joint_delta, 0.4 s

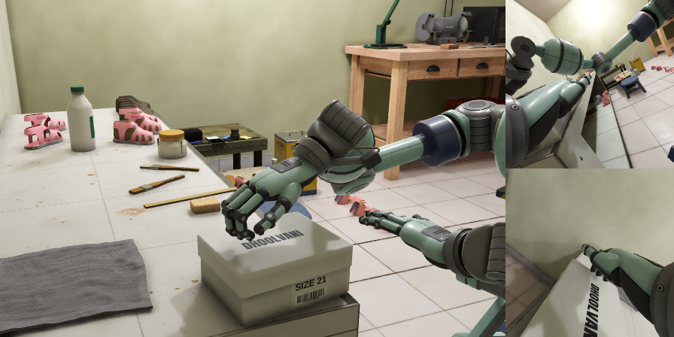R joints 75 21 -46 79 25 -86 43, 739 -163 736, 26 -4 -97, 96 -14 26, 0, tips 65 96 80, 23 80 105, 5 84 111, -13 78 106. L joints 78 26 -73 80 132 -59 -58, 529 -54 669, -15 -47 -87, 12 86 -49, 28, tips 55 -104 74, 26 -141 100, 4 -153 102, -18 -144 98. Torso joints 18. Camera 1169 377 1070, -58 -76 -30, -80 60 0

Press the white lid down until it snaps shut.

R422566503692456453571500i499500500m500500500r500500500 L505526496521514496499501t500501500i500497496m500500500r500500499
